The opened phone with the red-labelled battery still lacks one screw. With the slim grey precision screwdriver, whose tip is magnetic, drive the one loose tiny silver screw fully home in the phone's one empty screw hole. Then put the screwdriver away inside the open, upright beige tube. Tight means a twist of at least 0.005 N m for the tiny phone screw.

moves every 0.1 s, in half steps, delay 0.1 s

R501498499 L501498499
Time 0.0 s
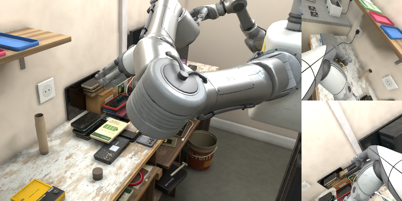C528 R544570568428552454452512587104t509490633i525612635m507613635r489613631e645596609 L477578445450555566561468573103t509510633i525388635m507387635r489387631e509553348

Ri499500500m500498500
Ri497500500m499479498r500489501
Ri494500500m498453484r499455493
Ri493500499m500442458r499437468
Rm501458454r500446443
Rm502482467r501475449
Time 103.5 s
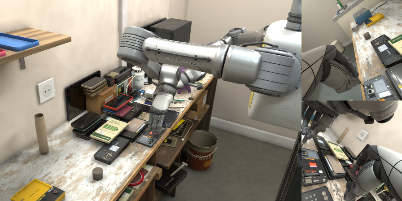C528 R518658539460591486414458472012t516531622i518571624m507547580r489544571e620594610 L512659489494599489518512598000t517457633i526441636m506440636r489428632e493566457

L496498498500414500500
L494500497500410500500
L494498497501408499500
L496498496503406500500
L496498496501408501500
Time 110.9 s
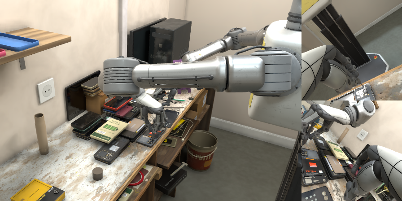C528 R518658539460591486414458472012t516531622i518571624m507547580r489544571e620594610 L510660489509599491409511539000t517457633i526441636m506440636r489428632e485579430

L503502500500532500500
L503502500500542500500
L503502500499548501500
L504502499499552501500
L504502499500552500500
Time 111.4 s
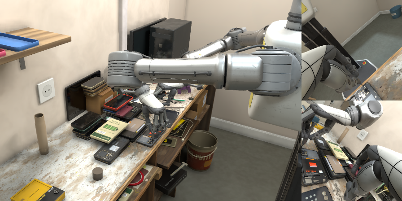C528 R518658539460591486414458472012t516531622i518571624m507547580r489544571e620594610 L511660489505599488429512569000t517457633i526441636m506440635r489428632e487577441

L504502499500554500500
L504502499500554500500
L504502499501554501500
L504502496501552501500
L504502496500552500500
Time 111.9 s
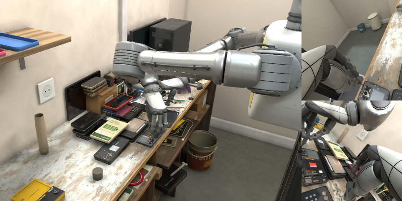C528 R519658539460591486414458472012t516531622i518571624m507547580r489544571e620594610 L511660489499599488468511594000t517457633i526441636m506440635r489428632e490573450

L503502497499552501500
L503502497499552501500
L504502496500552500500
L504502496500552500500
L504502496500552500500
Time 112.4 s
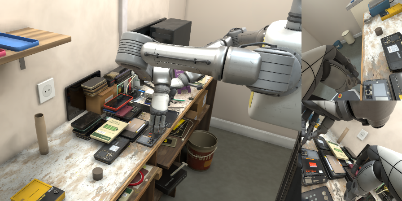C528 R518658539460591486414458472012t516531622i518571624m507547580r489544571e620594610 L512660489494599489513511599000t517457633i526441636m506440635r489428632e492568457

L503502494500546500500
L502502496500538500500
L503502497500528500500
L503502497500520500500
L500502497500512500500
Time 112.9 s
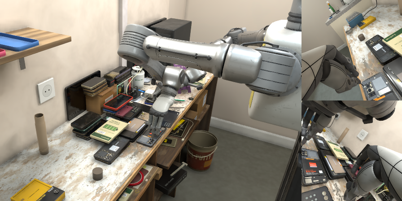C528 R518658539460591486414458472012t516531622i518571624m507547580r489544571e620594610 L512660489491599492542511590000t517457633i526441636m506440635r489428632e494564459

L500502497
hold
hold
L503496497
L503492497500498500500
L501492499500488500500
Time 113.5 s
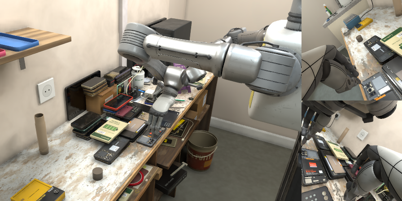C528 R518658539460591486414458472012t516531622i518571624m507547580r489544571e620594610 L512659489491599492544511589000t517457633i526441636m506440636r489428632e494563459

L500494500500474500500
L499496499500458500500
L499498499500444500500
L497498500500428500500
L496500498500416500500
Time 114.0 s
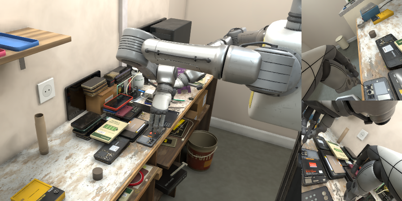C528 R518658539460591486414458472012t516531622i518571624m507547580r489544571e620594610 L512659489495599488503512599000t517457633i526441636m506440636r489428632e492568455

L494500500500408500500
L496498498500408500500
L494498497501408501500e480526437
L496498496501410501500
L496500496501418499500
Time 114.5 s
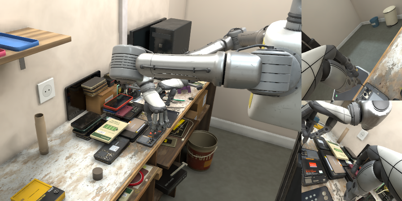C528 R518658539460591486414458471012t516531622i518571624m507547580r489544571e620594610 L511659489504599488429512569000t517457633i526441636m506440636r489428632e487576441

L497500494501434499500
L499502496501450499500
L500500497501464499500
L500498497500480500500
hold
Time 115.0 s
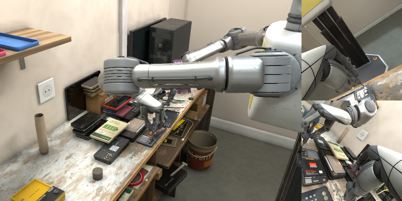C528 R518658539460591486414458471012t516531622i518571624m507547580r489544571e620594610 L510659489510599490407512535000t517457633i526441636m506440636r489428632e484579430

hold
L501504499
L501506499
L503506497
hold
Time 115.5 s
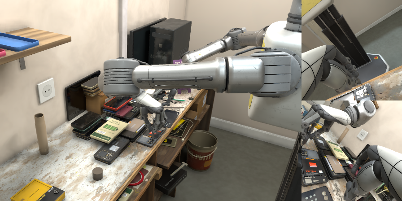C528 R518658539460591486414458471012t516531622i518571624m507547580r489544571e620594610 L510660489510599490407512535000t517457633i526441636m506440636r489428632e485580430

L500502497501506501500
L500502497501514501500
L501502499500524500500
L503502500500532500500
L503502500500540500500
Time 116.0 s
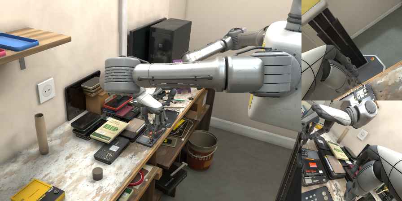C528 R518658539460591486414458472012t516531622i518571624m507547580r489544571e620594610 L510660489508599490413512548000t517457633i526441636m506440636r489428632e485579434

L506502500500546500500
L504502499500550500500
L504502499500552500500
L504502499500552500500
L504502496499550501500
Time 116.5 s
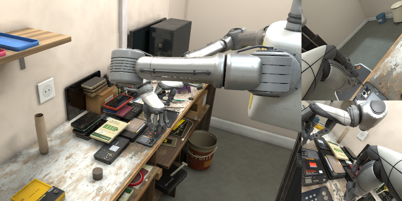C528 R518658539460591486414458472012t516531622i518571624m507547580r489544571e620594610 L511660490503599488442512580000t517457633i526441636m506440636r489428632e488577445

L504500496500550503500
L504502496501552501500
L504502496500552500500e513478534
L504500496500550500500
L504502496500550500500
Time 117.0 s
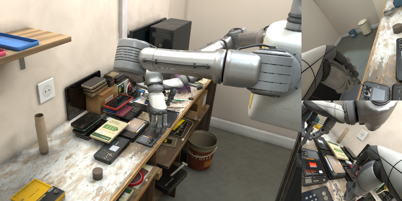C528 R518658539460591486414458472012t516531622i518571624m507547580r489544571e620594610 L511660489497599488482511598000t517457633i526441636m506440636r489428632e491571453

L504502496500552500500
L503502497500552500500
L504502496500550500500
L503502494500550500500
L503502494500550500500
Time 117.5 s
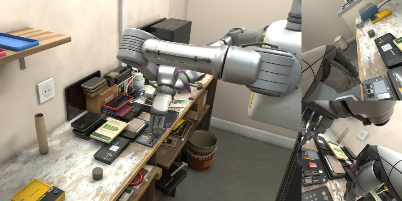C528 R519658539460591486414458472012t516531622i518571624m507547580r489544571e620594610 L512660489492599490527511596000t517457633i526441636m506440635r489428632e493566458

L503502494501552501500
L503502494501550501500
L504502496500544500500
L503502497499536501500
L502502496499528501500
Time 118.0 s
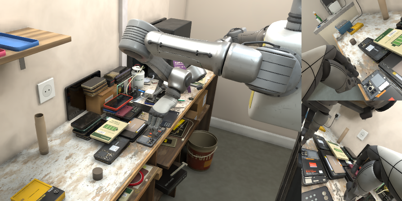C528 R519658539460591486414458472012t516531622i518571624m507547580r489544571e620594610 L512660489489599495562511577000t517457633i526441636m506440635r489428632e495560461

L502502496500520500500
L500502497500512500500
hold
hold
hold
L500498497
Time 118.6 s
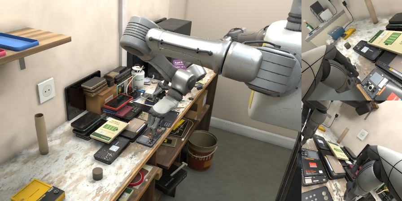C528 R518658539460591486414458472012t516531622i518571624m507547580r489544571e620594610 L512660489488599495569512571000t517457633i526441636m506440635r489428632e495559462

L502494496
L502492496
hold
hold
hold
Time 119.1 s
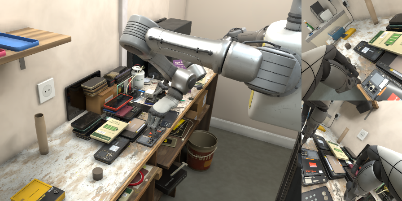C528 R518658539460591486414458472012t516531622i518571624m507547580r489544571e620594610 L512659488488599495569512571000t517457633i526441636m506440636r489428632e495558462

Rt499497500i499503500 L500492497
R501498499t499493500i499507500 L499482499
R503492503500502500500t498490500i498510500 L492468500497500500500
R505486512500504500500t498489502i499511502e515502502 L482456498494500500500
R509476524501510501500t498489505i499511505e532506503 L463446496493500504500
R514466536501514501500t498489508i500510508e545506502 L445440494491502508500
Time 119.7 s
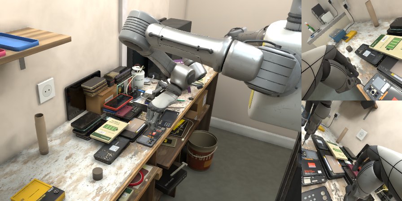C528 R519656541460591487413458473029t514520623i516583625m507547580r489544571e624594610 L509652488488599493570514571000t517457633i526441636m506440636r489428632e495551459

R517456544500516500500t497490509i500508509e549490506 L427434492488502511500
R518454552500518500500t498491506i500510506 L414434490487502512500
R516456556501520501500t498490503i500510503 L407434488487502515500
R515458557501520501500 L406436487485504516500
R512462560500520503500t499495500 L407436488485504516500
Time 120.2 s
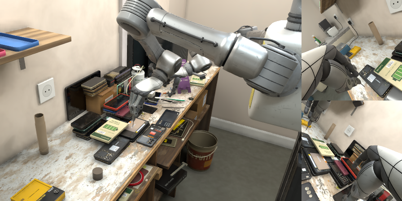C528 R523645555458590494411457487054t511504634i516600635m507547580r489544571e636589612 L488635486477596482569528567000t517457633i526441636m506440636r489428632e494538453

R513464561500520503500 L407436488487504515500
R513466564501520504500 L406440490487504515500
R513466561501520504500 L401448491490504515500
R512470557501518504500 L396462493490506515500
R508474550501516504500 L391474495491506514500
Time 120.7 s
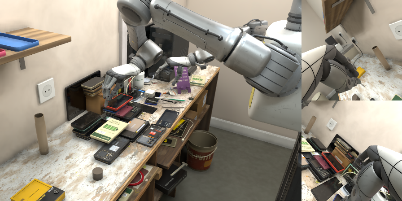C528 R526636572455589501411455503058t510500634i516602635m507547580r489544571e646581612 L462620484465590472566544560000t517457633i526441636m506440636r489428632e495530449

R506480536500512503500 L388484495491506511500
R505486523500508500500 L386490494493506510500
L388492495494506511500
L396494493495506510500
R502498496501500501500 L411498487497506508500
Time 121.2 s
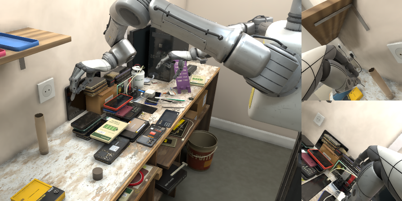C528 R527633580454589505412454510058t510500634i516602635m507547580r489544571e649578612 L432616483457584467565554554000t517457633i526441636m506440636r489428632e494535449

L427502480498504507500
L447504475
L464506476500502503500
L478504479
L488504487
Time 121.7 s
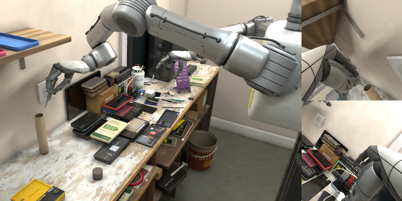C528 R527633579453588505412453510058t510500634i516602635m507547580r489544571e649578612 L417617478454582466564557551000t517457633i526441636m506440636r489428632e492539447

R501498499
hold
hold
hold
hold
L499502496
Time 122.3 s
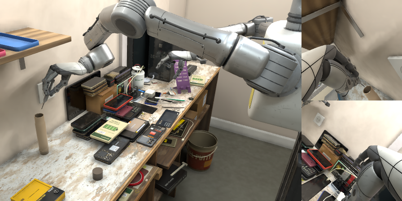C528 R527633580453588505412453510058t510500634i516602635m507547580r489544571e649578612 L415617477453582467564557551000t517457633i526441636m506440636r489428632e491539447

L496506493501500499500
L492512488
L489518485503500497500
L486522483506500495500
L486524483507500490500
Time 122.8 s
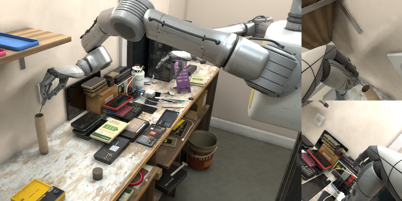C528 R527633580453588505412453510058t510500634i516602635m507547580r489544571e649578612 L413621475455584468565555553000t517457633i526441636m506440636r489428632e490542445

L488524484509500489500
L491524487507500490500
L492526491507500493500
L493526490506500495500
L493524490506502495500
